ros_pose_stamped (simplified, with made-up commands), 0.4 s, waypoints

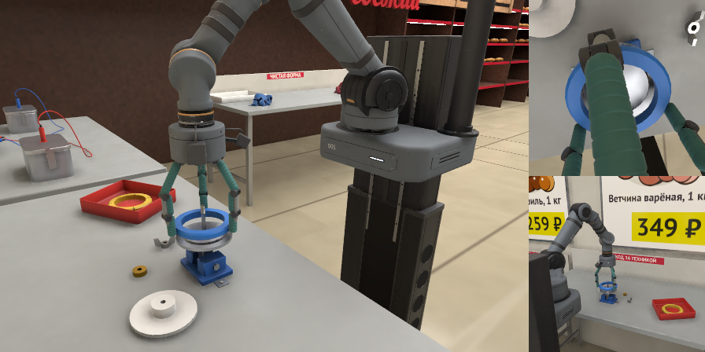R 520 -27 105, -1 1 -100, 49 -87 -1, 116. Base. Camera 832 564 444, -58 -74 -34, -79 62 1
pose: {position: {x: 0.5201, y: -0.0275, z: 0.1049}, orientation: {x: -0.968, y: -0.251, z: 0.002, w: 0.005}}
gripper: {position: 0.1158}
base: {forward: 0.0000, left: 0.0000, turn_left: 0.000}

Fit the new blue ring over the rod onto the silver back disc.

pose: {position: {x: 0.5194, y: -0.0258, z: 0.1018}, orientation: {x: -0.968, y: -0.251, z: 0.001, w: 0.000}}
gripper: {position: 0.1129}
base: {forward: 0.0001, left: 0.0007, turn_left: 0.000}
